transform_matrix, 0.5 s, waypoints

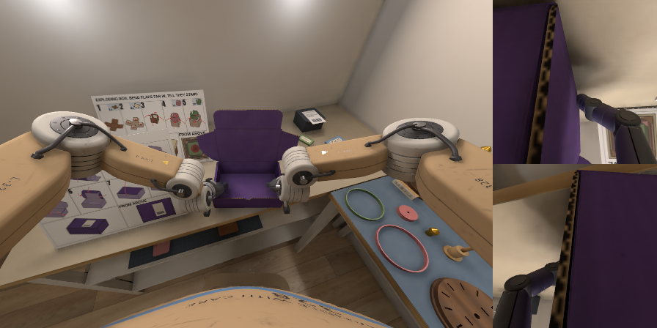R 467 -126 823, 60 -3 -80, -1 100 -4, 3, tips 0 -10 144, 0 9 142. L 472 116 820, 70 -6 -71, 6 100 -2, 3, tips 0 8 144, 0 -12 145. Base. Head 0 49. Camera 99 -1 1365, 66 0 -75, 0 -100 0
right matrix: -0.798 -0.006 0.603 0.467 -0.032 0.999 -0.032 -0.126 -0.602 -0.044 -0.797 0.823; gripper: 0.003; thumb: 0.000 -0.010 0.144; index: 0.000 0.009 0.142
left matrix: -0.711 0.061 0.701 0.472 0.031 0.998 -0.056 0.116 -0.703 -0.018 -0.711 0.820; gripper: 0.003; thumb: 0.000 0.008 0.144; index: 0.000 -0.012 0.145
base: 0.000 0.000 0.000
head: 0.000 0.851

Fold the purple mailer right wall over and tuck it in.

right matrix: -0.799 -0.012 0.601 0.466 0.029 0.998 0.058 -0.125 -0.601 0.063 -0.797 0.824; gripper: 0.000; thumb: 0.000 0.010 0.132; index: 0.000 -0.011 0.132
left matrix: -0.713 0.062 0.698 0.471 0.034 0.998 -0.054 0.116 -0.700 -0.015 -0.714 0.814; gripper: 0.000; thumb: 0.000 -0.012 0.133; index: 0.000 0.019 0.128
